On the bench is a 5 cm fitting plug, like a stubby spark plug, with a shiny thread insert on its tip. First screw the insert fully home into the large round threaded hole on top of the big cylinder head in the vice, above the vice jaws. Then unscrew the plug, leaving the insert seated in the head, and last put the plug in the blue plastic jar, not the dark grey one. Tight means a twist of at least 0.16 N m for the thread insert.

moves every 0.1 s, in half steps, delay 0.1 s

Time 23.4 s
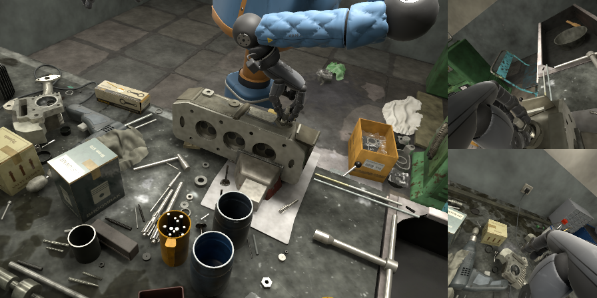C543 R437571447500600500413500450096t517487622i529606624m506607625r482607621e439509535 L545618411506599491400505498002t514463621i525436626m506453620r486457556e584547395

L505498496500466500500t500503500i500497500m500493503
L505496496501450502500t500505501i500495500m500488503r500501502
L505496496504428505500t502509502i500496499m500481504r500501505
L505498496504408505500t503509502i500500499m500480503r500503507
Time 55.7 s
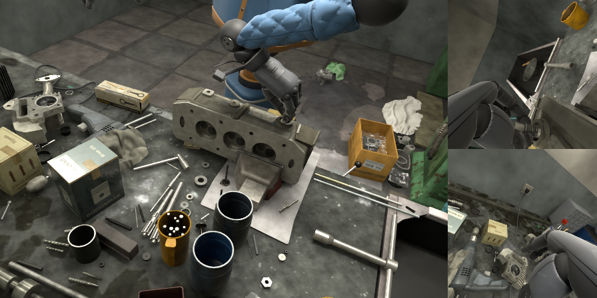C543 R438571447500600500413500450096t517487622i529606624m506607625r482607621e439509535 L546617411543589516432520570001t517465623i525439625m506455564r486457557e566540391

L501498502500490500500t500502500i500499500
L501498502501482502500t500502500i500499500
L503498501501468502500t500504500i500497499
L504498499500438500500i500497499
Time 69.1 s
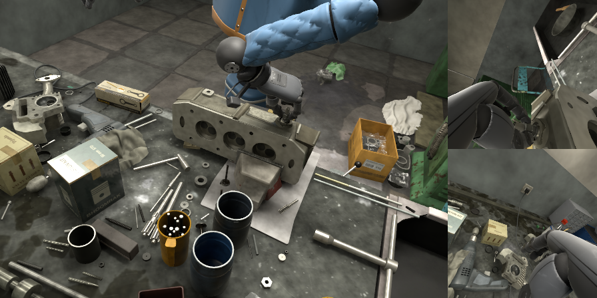C543 R437571447500600500413500450096t517487622i529606624m506607625r482607621e439509535 L546617411529589534406520528001t517465623i525440625m506455564r486457556e570537391

L498496507500566500500
L497496505500540500500
L497496505501518502500
hold
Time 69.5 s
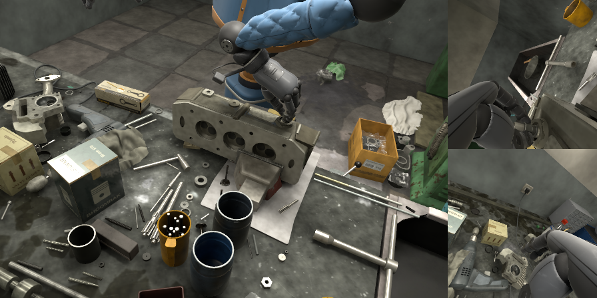C543 R438571447500600500413500450096t517487622i529606623m506607625r482607621e439509535 L546617411543589516431521570001t517465623i525440625m506455564r486457556e564538391

L499496503
hold
L499496504500500500500
hold
hold
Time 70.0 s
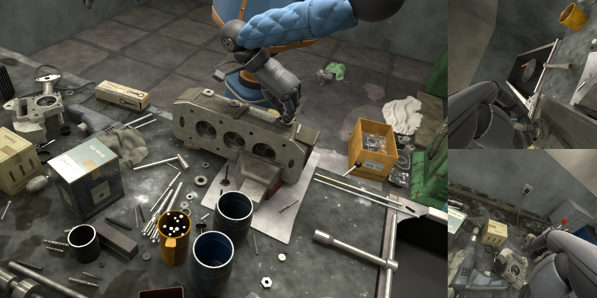C543 R437571447500600500413500450096t517487622i529606623m506607625r482607621e439509535 L546617411543589515433520571001t517464623i525440625m506455564r486457556e564538391

hold
L499496503t503472488i497532482
Lt501488496i499515494
L499496503499496503500t500501500i500499500
L499496503499490503500t500501500i500499500
L499496503500480500500t500502500i500499500
L501498502500466500500t500502500i500499500
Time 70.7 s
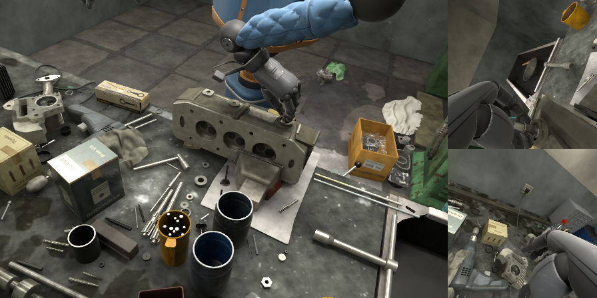C543 R437571447500600500413500450096t517487622i529606623m506607625r482607621e439509535 L546617411542589516430520569004t517466623i525437626m506455564r486457556e564538391

L504498499500438500500t500504500i500497499
L506498498500410500500
L506498498501398502500
L506496498501396502500t500502500i500501500m500501505r500502504
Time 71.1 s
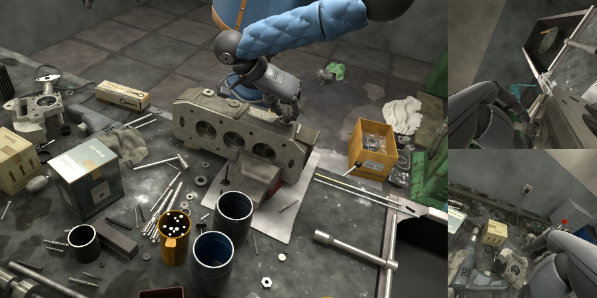C543 R437571447500600500413500450096t517487622i529606623m506607625r482607621e439509535 L546617411531589533407521530008t517469623i525434625m506455564r486457556e569538391

L506496498500396500500m500502507r500503506
L506496500500398500500m500501509r500502507
L507496502500398500500t500501501r500501506
L508496504500398500500m500499504r500500505
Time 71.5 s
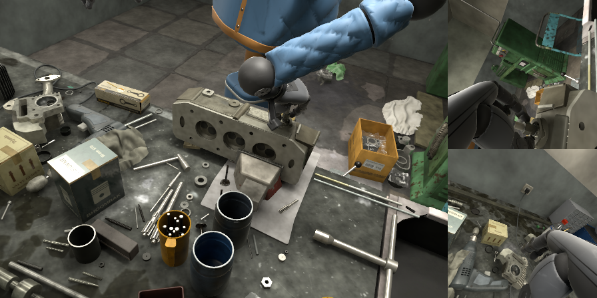C543 R438571447500600500413500450096t517487622i529606623m506607625r482607621e439509535 L545617410497589545414520454008t516471623i525435625m506457570r487460562e584535393

L508498504501398502500
L508498506501398502500
Re501500497 L507496508500398500500m500500501e589466546
L505496509500398500500e590466554
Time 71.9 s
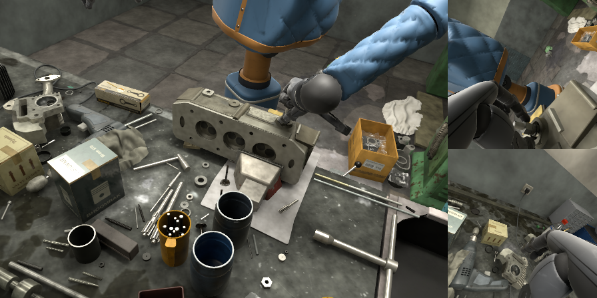C543 R438571447500600500413500450096t517487622i529606623m506607625r482607621e439509535 L546617410466589529473520406010t516472624i525435625m506456574r487460566e603529399

L504496511499398503500e584468561
L506498511499398503500e577470565
L504498511499398503500e575482574
L500496513501402502500e571502580
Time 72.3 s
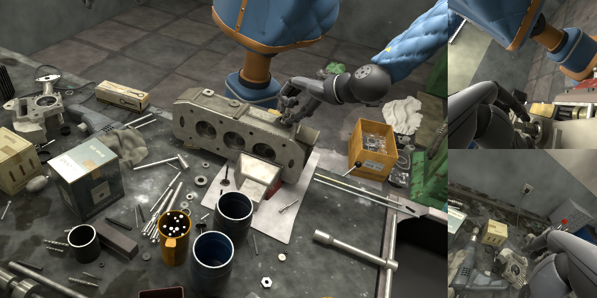C543 R438571447500600500413500450096t517487622i529606623m506607625r482607621e439508535 L546617409456590495549520415010t516472624i525435625m506456575r487460566e622522412

L500496513501430502500
L499496511500462500500
L498496507500484500500
hold
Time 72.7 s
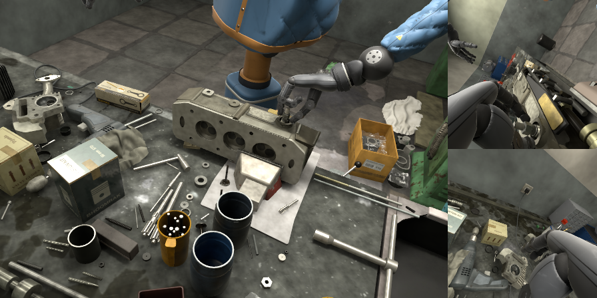C543 R438571447500600500413500450096t517487622i529606623m506607625r482607621e439509535 L547617410465590473586520453010t516472624i525435625m506456575r487460566e633523426

hold
L500498506
hold
Lt501496500i500503500
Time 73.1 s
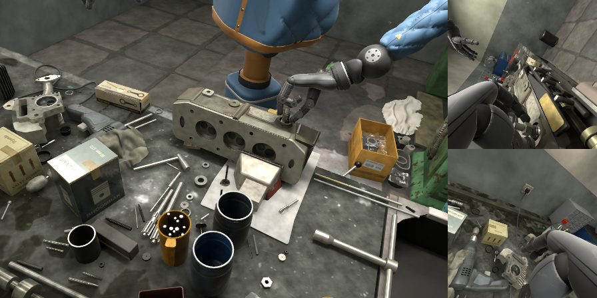C543 R438571447500600500413500450096t517487622i529606623m506607625r482607621e439509535 L547617410465590473587520455010t516472624i525435625m506456575r487460566e634523427

Lt500494500i499506500
hold
Lt500495500i499506500
Lt501493498i499507498
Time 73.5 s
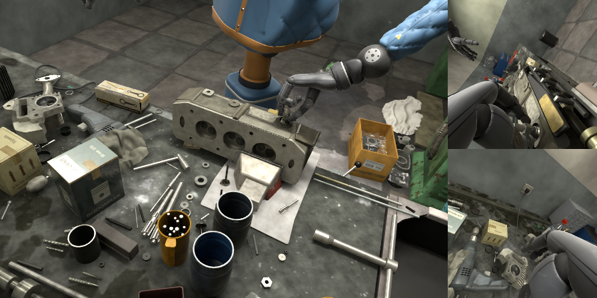C543 R437571447500600500413500450096t517487622i529606623m506607625r482607621e439509535 L547617410465590473587520455004t516468624i525439625m506456575r487460566e634523426

Lt503479492i498521491m500500498r500500498
Lt505466484i497532482m500500497r500500497
L501496502498502501500t506463481i497535478
Lt507463481i497536478m500500497r500500497
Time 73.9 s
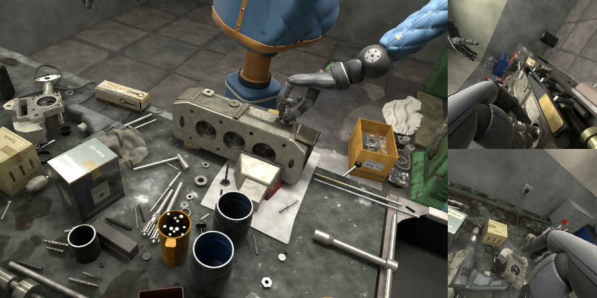C543 R437571447500600500413500450096t517487622i529606624m506607625r482607621e439509535 L547617410465590473587520455000t515465623i525441625m506456572r487460564e634523426

L501496502500504500500m500500497r500500497
L501496502500508500500m500500497
L501496502500520500500m500500497r500500497
L500496500498530501500
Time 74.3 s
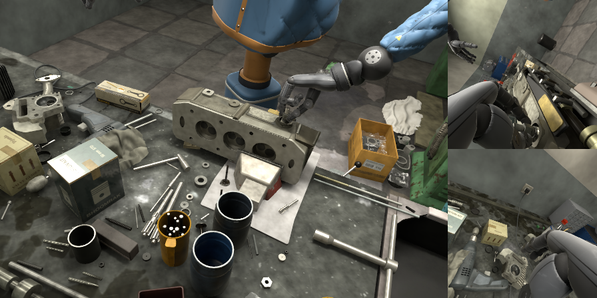C543 R438571447500600500413500450096t517487622i529606623m506607625r482607621e439508535 L547617410463589475584521450000t515465623i525441625m506456569r487460561e633523426

L500496500498540501500m500500497r500499497
L500496500500548500500
L500496500500558500500t506464482m500500497r500499498
L498496501500568500500
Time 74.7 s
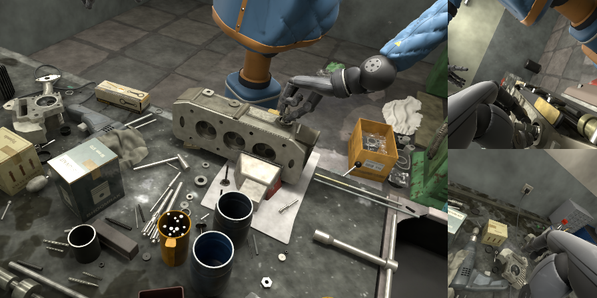C543 R437571447500600500413500450096t517487622i529606623m506607625r482607621e439509535 L546617410457589487564521426000t517465623i525440625m506456566r487459558e627521418

L498496501499576498500
L498496501499582498500m500499499r500499499
L496496501500586500500
L496496501500588500500
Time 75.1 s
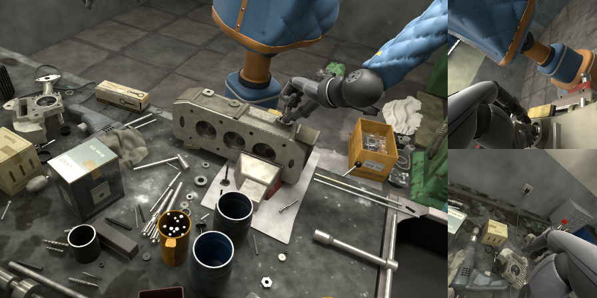C543 R437571447500600500413500450096t517487622i529606623m506607625r482607621e439508535 L546617410457589513513520403000t517465623i525440625m506456564r487458557e615524406

L496496501500586500500
L494496502500586500500
L494496502499586498500
L495496504499586498500e421520472
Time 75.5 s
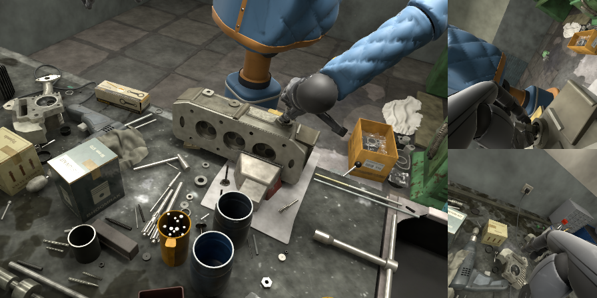C543 R437571447500600500413500450096t517487622i529606623m506607625r482607621e439508535 L546617410473589537451520415001t517465623i525440625m506455564r486457557e599531397

L495496504500588500500
L495496504500588500500
L496496506500586500500
L494496506498588501500
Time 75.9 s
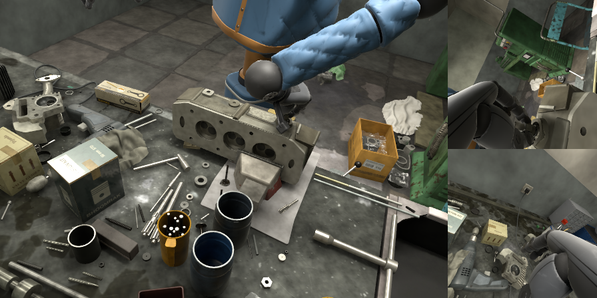C543 R437571447500600500413500450096t517487622i529606623m506607625r482607621e439508535 L546617410501589546410521462001t518465623i525440626m506455564r486457557e584535393

L496496506498588501500
L496496506500586500500
L496496508500586500500t504465482i497538477e451504498
L496496508498582501500e451492498
